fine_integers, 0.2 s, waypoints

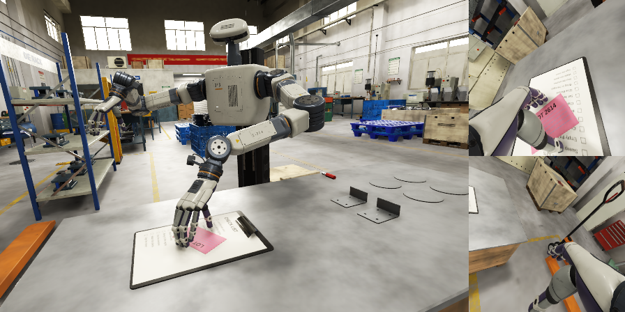R 539 -299 257, 0 0 -100, 100 0 0, 96, tips 15 -12 123, 21 106 124, 4 106 125, -13 107 122, -28 104 102. L 673 233 20, 1 9 -100, -99 16 0, 86, tips 15 3 125, 21 -97 126, 4 -97 125, -12 -97 122, -27 -94 107. Base. Camera 1093 630 349, -82 -52 -22, -52 85 -5
53947,-29855,25698,22215,22213,-2,9600,1494,-1202,12307,2112,10564,12424,395,10632,12533,-1255,10668,12163,-2810,10437,10222,67288,23294,2021,-19971,23404,913,8554,1510,347,12471,2101,-9717,12558,420,-9697,12539,-1240,-9721,12199,-2706,-9395,10735,0,0,0

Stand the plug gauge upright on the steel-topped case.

53940,-29853,25695,22215,22214,-1,9600,1492,-1200,12307,2112,10562,12425,393,10631,12533,-1256,10666,12164,-2811,10436,10223,67288,23293,2972,-20064,23300,877,8629,1520,364,12442,2096,-9738,12554,426,-9688,12536,-1235,-9742,12196,-2780,-9724,10542,-3,-1,4
